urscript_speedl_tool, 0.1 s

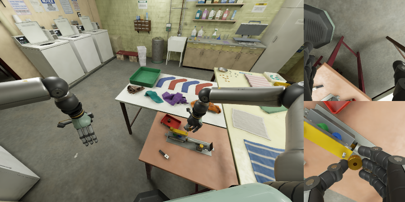R 275 642 389, 0 100 0, 94 0 35, 19, tips 0 -18 144, 23 15 146, 0 19 147, -23 14 146. L -351 523 307, 0 100 1, -41 -1 91, 126, tips 0 76 145, 23 -74 147, 0 -74 147, -23 -74 147. Base. Camera 1655, 0 69 73, 100 0 0

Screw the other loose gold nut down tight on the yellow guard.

speedl(in_tool([0.014, -0.052, 0.025, -0.02, 0.02, -0.91]), a=5) # right
rq_move(246) # right
set_thumb([0.000, 0.000, 0.000]) # right
set_index([0.000, 0.000, 0.000]) # right
set_middle([0.000, 0.000, 0.000]) # right
set_ring([0.000, 0.000, 0.000]) # right
speedl(in_tool([0.000, 0.000, 0.000, 0.00, 0.00, 0.00]), a=5) # left
rq_move(0) # left
set_thumb([0.000, 0.000, 0.000]) # left
set_index([0.000, 0.000, 0.000]) # left
set_middle([0.000, 0.000, 0.000]) # left
set_ring([0.000, 0.000, 0.000]) # left
set_base([0.000, 0.000, 0.00])
